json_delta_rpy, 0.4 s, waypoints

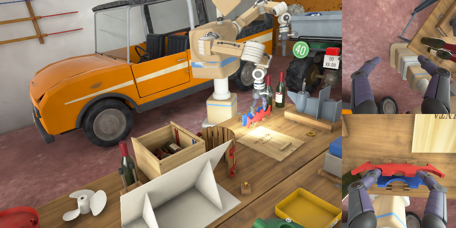R 295 -217 78, 0 0 -100, -47 -88 0, 83, tips 0 -50 146, 0 49 147. L 374 296 291, 6 -20 -98, 11 -97 21, 86, tips 0 52 146, 0 -51 147. Base. Camera 510 -1570 730, -47 78 -42, 88 46 -14

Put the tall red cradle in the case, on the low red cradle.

{"right": {"position": {"x": 0.1, "y": 0.0, "z": 0.2}, "grip": 0.45, "thumb": {"thumb_x": 0.0, "thumb_y": 6.4, "thumb_z": 0.0}, "index": {"index_x": 0.0, "index_y": -12.3, "index_z": 0.0}}, "left": {"position": {"x": 0.2, "y": -0.1, "z": -0.1}, "rotation": {"roll": 0.1, "pitch": -0.1, "yaw": 0.0}, "thumb": {"thumb_x": 0.0, "thumb_y": -0.3, "thumb_z": -0.2}, "index": {"index_x": 0.0, "index_y": -0.8, "index_z": -0.1}}, "base": {"forward": 0.1, "left": 0.1, "turn_left": 0.0}}
